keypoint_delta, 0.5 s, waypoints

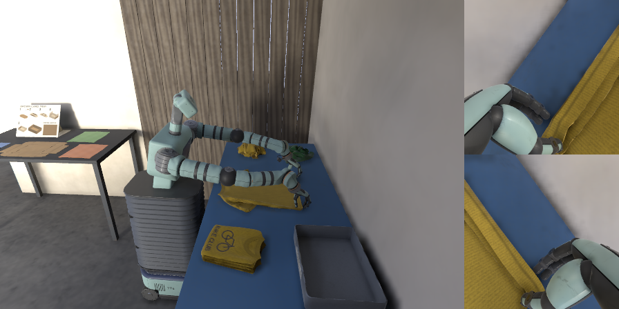R 337 825 1140, -5 100 -1, 99 5 10, 29, tips 13 19 105, 18 60 106, 3 62 106. L 367 825 1457, -5 100 2, -96 -6 28, 30, tips 13 -18 104, 18 -60 106, 4 -62 106. Base. Camera 848, -1 42 91, 100 2 0

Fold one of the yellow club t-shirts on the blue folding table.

R500495497512506502535495504t500494500i499506499m501504499 L500495503513507495533496489t500506500i500494500m499497499 B500500500
